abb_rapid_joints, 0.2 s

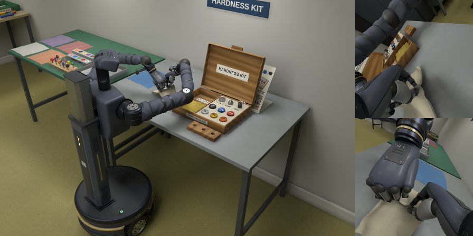R joints 94 21 -79 69 120 -80 -34, 550 -4 54, -21 1 -98, 4 100 0, 0, tips 16 36 125, 17 51 125, 6 45 63, -10 43 56, -22 42 51. L joints 103 34 -88 106 106 -56 -24, 478 -3 55, 21 -2 -98, 4 100 -1, 0, tips 15 -39 123, 17 -54 124, 7 -45 63, -11 -43 56, -22 -41 51. Torso joints 447. Base. Camera -859 -1468 1123, 60 59 -55, 69 -72 -1
T_ROB_R: MoveAbsJ [93.7,20.8,-78.7,68.8,120.2,-79.9,-34.4], vmax, fine, tool0;
T_ROB_R: g_MoveTo 0.0;
T_ROB_R: Set_thumb [16.1,36.3,125.0];
T_ROB_R: Set_index [16.6,50.9,125.5];
T_ROB_R: Set_middle [6.3,45.1,62.9];
T_ROB_R: Set_ring [-10.1,43.3,55.8];
T_ROB_R: Set_little [-21.7,41.5,51.1];
T_ROB_L: MoveAbsJ [103.3,34.1,-88.4,106.3,106.2,-56.4,-23.9], vmax, fine, tool0;
T_ROB_L: g_MoveTo 0.0;
T_ROB_L: Set_thumb [14.8,-39.3,123.1];
T_ROB_L: Set_index [16.6,-54.2,124.0];
T_ROB_L: Set_middle [6.7,-44.8,62.9];
T_ROB_L: Set_ring [-10.5,-42.7,55.8];
T_ROB_L: Set_little [-21.9,-41.4,51.0];
Set_torso [447.4];
Set_base [0.0,0.0,0.0];

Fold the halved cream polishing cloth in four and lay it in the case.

T_ROB_R: MoveAbsJ [94.5,20.6,-78.3,68.3,120.5,-80.7,-34.1], vmax, fine, tool0;
T_ROB_R: Set_thumb [18.0,60.9,115.0];
T_ROB_R: Set_index [21.5,27.8,114.7];
T_ROB_R: Set_middle [6.3,45.2,63.0];
T_ROB_R: Set_ring [-10.3,43.6,55.6];
T_ROB_R: Set_little [-21.2,41.1,51.5];
T_ROB_L: MoveAbsJ [105.1,34.1,-89.1,106.0,107.9,-56.4,-24.2], vmax, fine, tool0;
T_ROB_L: Set_thumb [17.7,-57.2,115.9];
T_ROB_L: Set_index [19.1,-38.8,117.7];
T_ROB_L: Set_middle [6.6,-44.9,62.9];
T_ROB_L: Set_ring [-10.7,-42.9,55.4];
T_ROB_L: Set_little [-21.5,-41.3,51.1];
